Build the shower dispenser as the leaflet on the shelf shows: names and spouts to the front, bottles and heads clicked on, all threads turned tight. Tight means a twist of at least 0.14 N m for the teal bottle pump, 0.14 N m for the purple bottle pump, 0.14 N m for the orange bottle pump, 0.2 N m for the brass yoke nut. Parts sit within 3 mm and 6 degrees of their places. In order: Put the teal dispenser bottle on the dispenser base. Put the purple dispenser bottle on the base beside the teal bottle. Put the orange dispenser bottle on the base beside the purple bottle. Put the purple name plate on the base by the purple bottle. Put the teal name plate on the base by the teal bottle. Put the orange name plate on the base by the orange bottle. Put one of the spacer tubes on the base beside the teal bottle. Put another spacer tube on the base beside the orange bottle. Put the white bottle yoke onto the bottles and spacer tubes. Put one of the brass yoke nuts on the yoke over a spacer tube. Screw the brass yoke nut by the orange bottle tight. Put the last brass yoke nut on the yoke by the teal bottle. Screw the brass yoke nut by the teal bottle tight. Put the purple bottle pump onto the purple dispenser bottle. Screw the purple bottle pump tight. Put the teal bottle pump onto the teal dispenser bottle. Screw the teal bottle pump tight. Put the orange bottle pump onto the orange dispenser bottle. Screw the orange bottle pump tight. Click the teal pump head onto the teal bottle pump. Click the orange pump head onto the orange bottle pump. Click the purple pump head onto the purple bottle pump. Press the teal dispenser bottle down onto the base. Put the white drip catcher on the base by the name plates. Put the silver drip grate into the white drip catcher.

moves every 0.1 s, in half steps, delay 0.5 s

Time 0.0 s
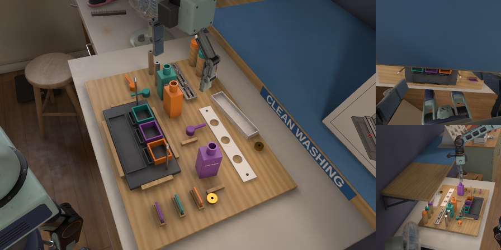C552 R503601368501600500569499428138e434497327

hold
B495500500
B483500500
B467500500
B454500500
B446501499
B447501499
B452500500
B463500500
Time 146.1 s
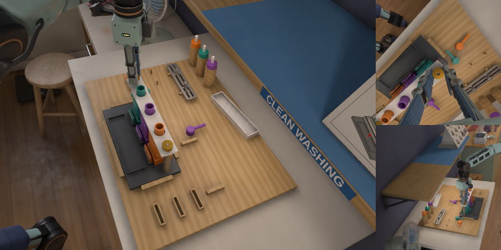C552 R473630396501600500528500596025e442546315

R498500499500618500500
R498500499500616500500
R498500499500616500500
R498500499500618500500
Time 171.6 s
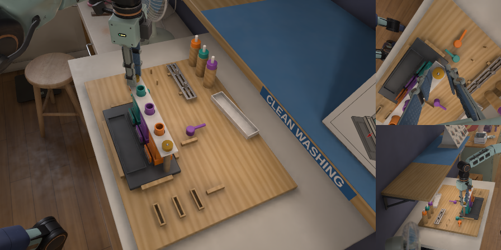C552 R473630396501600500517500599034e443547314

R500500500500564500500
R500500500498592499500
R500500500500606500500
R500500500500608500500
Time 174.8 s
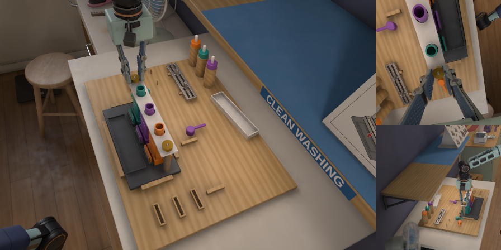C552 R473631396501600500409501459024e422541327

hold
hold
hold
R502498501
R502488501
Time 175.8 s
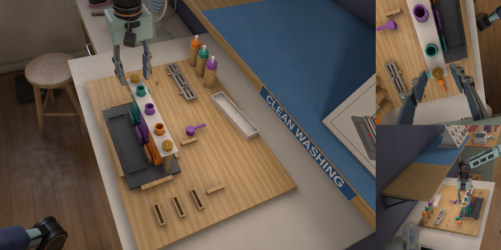C552 R473630396501600500409501458056e422541326

R549494514526440483500
R552504516525436479500
R551510518523436475500
R552512516523436471500
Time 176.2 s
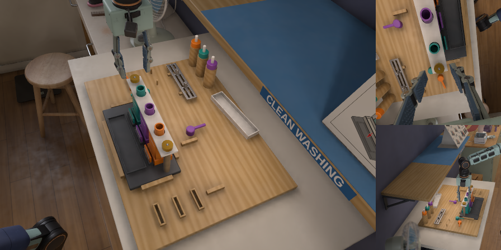C552 R475622396502600503413504451056e422539323

R553512514522438468500
R553510514522440464500
R552512516521440461500
R552512516519442456500
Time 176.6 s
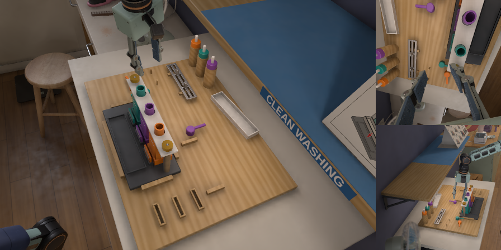C552 R485621400510597523445525420056e424537316

R551512513518446453500
R549512514516448452500
R551514513515450450500e575534440
R550516515515452445500
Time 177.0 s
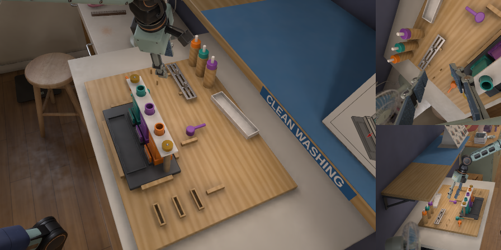C552 R498624403518586547502547412056e430537309

R549514514514454442500
R547514513513456440500
R545516512513462440500
R541516513512468442500
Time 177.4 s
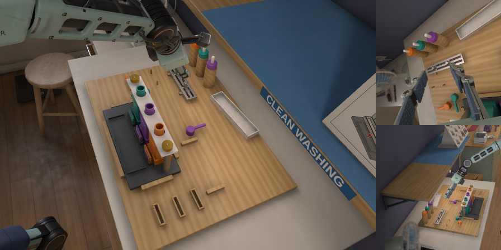C552 R509627407525572565552547428056e442541299

R526512510508478455500
R517510506506486469500
R507506503503492484500
hold
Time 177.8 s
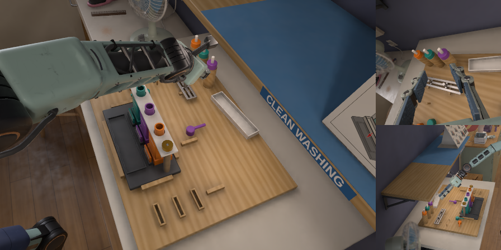C552 R518630409529556578584525451056e460557284

hold
hold
hold
R503506512
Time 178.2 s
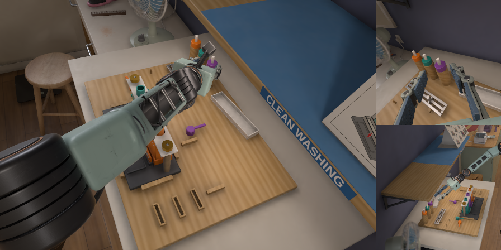C552 R524632411531543585594500466056e469569278

R507512523500502500500
R511518532
R514520535500502500500
R516520536
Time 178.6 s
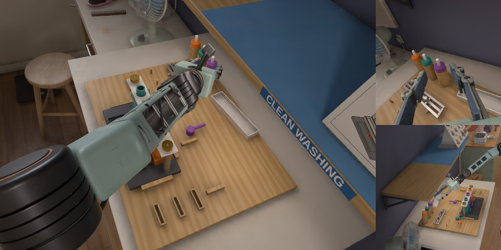C552 R524633411531542585594499466056e469569278

R514520535
R511516529
R507512523
R505506513
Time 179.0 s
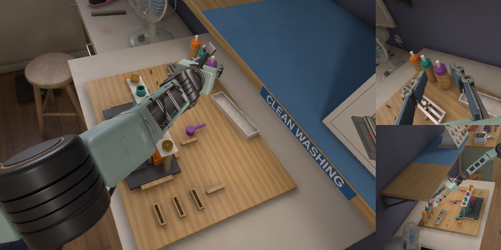C552 R526636417532542585594499465056e471572285

hold
hold
hold
R500498500500500500468
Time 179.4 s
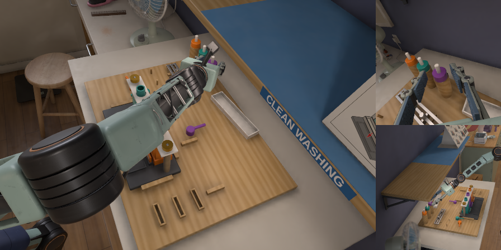C552 R529639424532542585594499465056e472576291

hold
hold
hold
hold
hold
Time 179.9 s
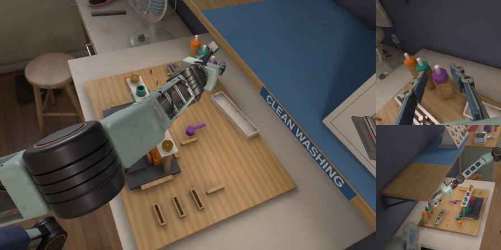C552 R529640425532542585594499465056e472576292

hold
hold
R500494500
R500480500
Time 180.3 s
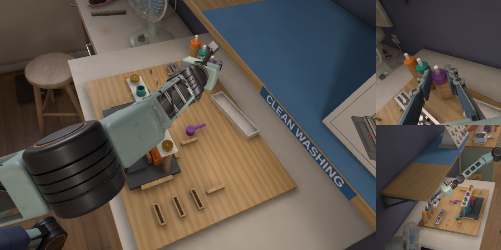C552 R529639425532542585594499465032e472576292

R500462500
R500446500
R500436500
R500434500
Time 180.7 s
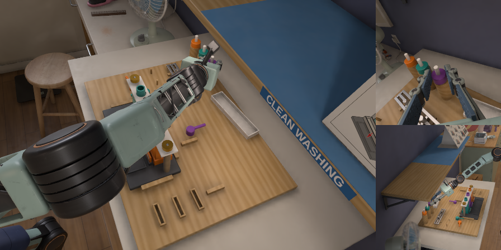C552 R529639425532542585594499465032e472576292

R498442499
R496458498
R489472486500498500500
R476478467500494500500
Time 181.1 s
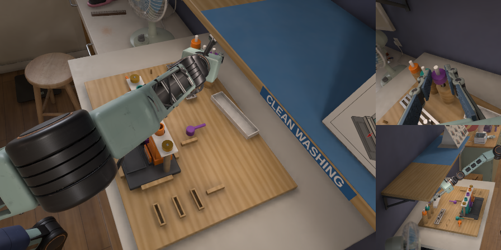C552 R529628425532542585594499465032e469570292

R458478443500492500500
R443476424500488500500
R434474411500486500500
R430474405500486500500
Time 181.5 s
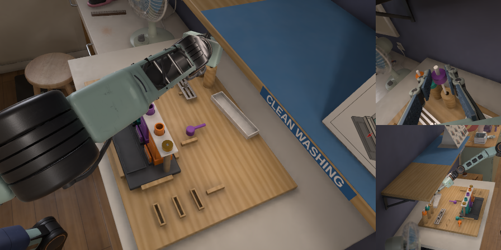C552 R528619424532543585594499465032e465564291

R428474404500484500500
R427474406502484501500
R428476404501484503500
R429476402499486502500
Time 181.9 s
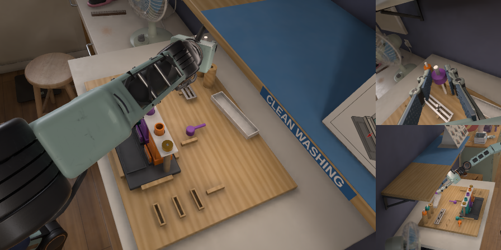C552 R515613405525543587596499473032e461559272

R432480406500486500500
R437484413500488500500
R451490430502490501500
R466496455
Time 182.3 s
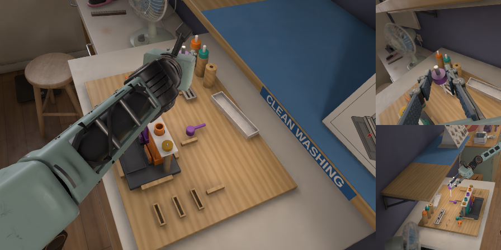C552 R501608387517543589598499481032e452559248

R482500476
R494500490
hold
hold
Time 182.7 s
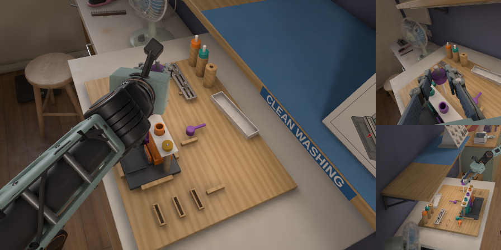C552 R487605369511543590599499489032e440563229

hold
R500510500497500501500
R503522499
R502544501
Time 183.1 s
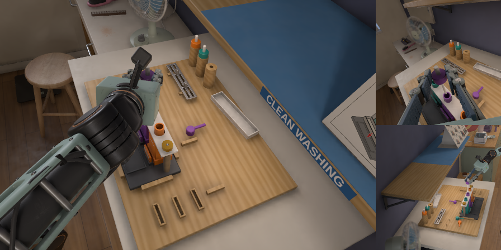C552 R485605366509543590599499490032e438564226

R500560500
R500568500
R501566498
R500552500
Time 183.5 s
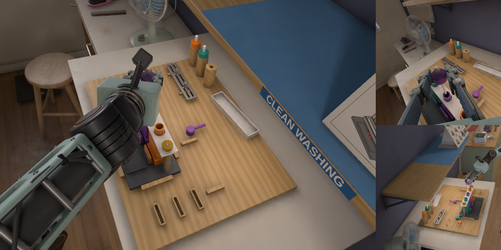C552 R486608366509544590599500490032e439564226

R498532499
R498516499
hold
hold
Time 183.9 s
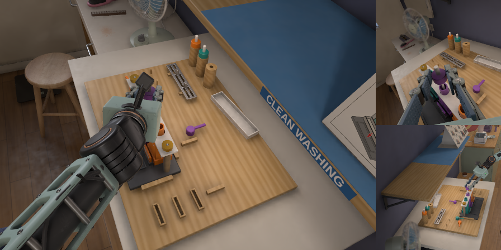C552 R485621366509543590600500490032e444571225

hold
R500502500
R500506500
R500510500
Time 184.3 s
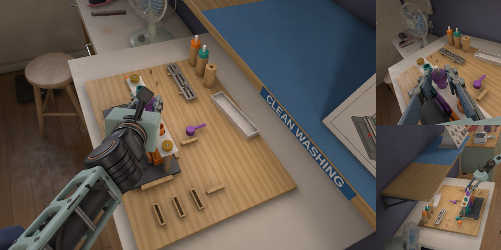C552 R485626366509544590599500490032e445573225

R500510500
R500506500
hold
hold
R500500500500500500510
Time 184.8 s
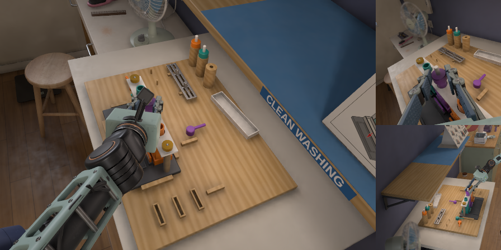C552 R485627366509544590599500490032e445573225

R500500500500500500509
hold
hold
R500500500497500501500
R500500500481500502500
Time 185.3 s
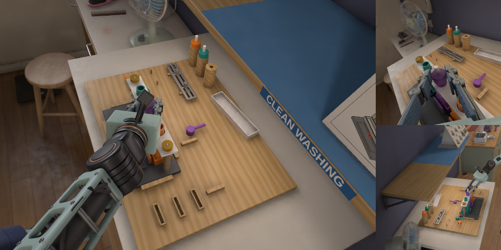C552 R485628366509544590599500490032e446574225

R501498503463498503500
R499498506446498506500
R500498504435500507500
R499496506430500507500
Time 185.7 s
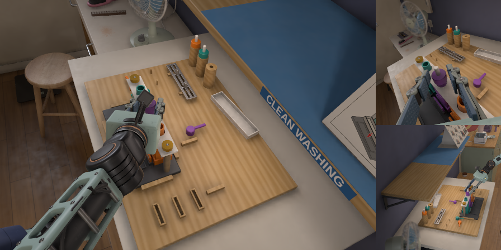C552 R485628366509544589599500490041e446573226

R498496508429500506500e486438651
R499496506429500504500e527486626
R503498504432500503500e556520611
R505502504441500503500
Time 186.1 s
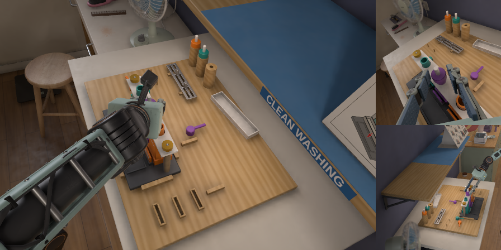C552 R486627366506574567600500491041e438546249

R503506504453494502500
R499504502471460500500e538530551
R500504500489422499500
R501504498498404499500
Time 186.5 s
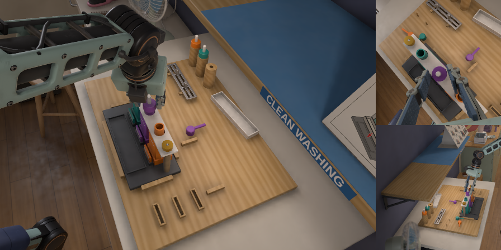C552 R485626367503596528600500491041e442540277

R500502500500400500500e530526483
R500500500500398500500e541538479
R503502499500400500500
R500502500500400500500
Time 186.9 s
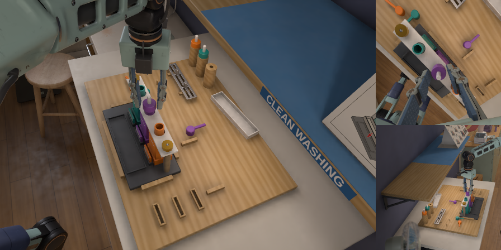C552 R486626368501600500599499512041e450546289

R499500502500398500500e529534489
R500500500499400502500
R500502500499400502500
R499500502500400500500e523532493
